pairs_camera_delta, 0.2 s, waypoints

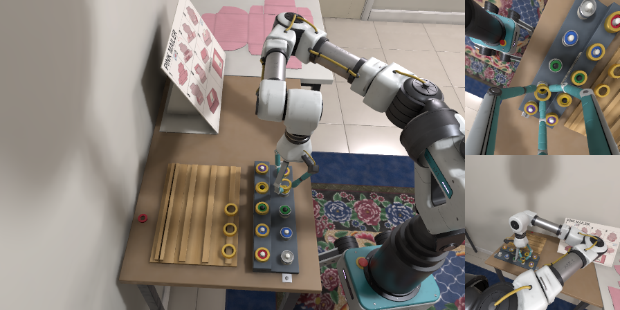R 147 80 1021, -2 62 79, -100 -8 3, 30, tips 0 -20 198, 18 12 199, -20 12 199. Camera 907, 2 -62 -79

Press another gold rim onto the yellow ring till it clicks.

position x=+1 y=+7 z=+7 grip=-15 thumb thumb_x=+0 thumb_y=+26 thumb_z=-9 index index_x=-37 index_y=-22 index_z=-18 middle middle_x=+38 middle_y=-23 middle_z=-19
